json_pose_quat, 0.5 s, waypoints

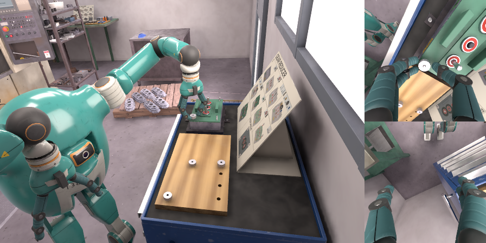R 367 -149 1074, 0 0 -100, 0 100 0, 126, tips 0 -75 146, 12 74 147, -12 74 147. L 337 406 1040, 0 0 -100, 55 84 0, 27, tips 0 22 146, 12 -21 146, -12 -21 147. Base. Camera 842 -281 1534, -54 66 -52, 80 59 -8
{"right": {"position": [0.367, -0.149, 1.074], "rotation": [0.001, 0.000, 1.000, 0.000], "gripper": 0.126, "thumb": [0.000, -0.075, 0.146], "index": [0.012, 0.074, 0.147], "middle": [-0.012, 0.074, 0.147]}, "left": {"position": [0.337, 0.406, 1.040], "rotation": [0.000, 0.285, 0.959, 0.000], "gripper": 0.027, "thumb": [0.000, 0.022, 0.146], "index": [0.012, -0.021, 0.146], "middle": [-0.012, -0.021, 0.147]}, "base": [0.000, 0.000, 0.000]}

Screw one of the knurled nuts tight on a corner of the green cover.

{"right": {"position": [0.367, -0.149, 1.073]}, "left": {"position": [0.335, 0.407, 1.040], "rotation": [0.001, -0.253, 0.967, 0.000], "gripper": 0.021, "thumb": [0.000, 0.017, 0.146], "index": [0.012, -0.017, 0.146], "middle": [-0.012, -0.016, 0.147]}}
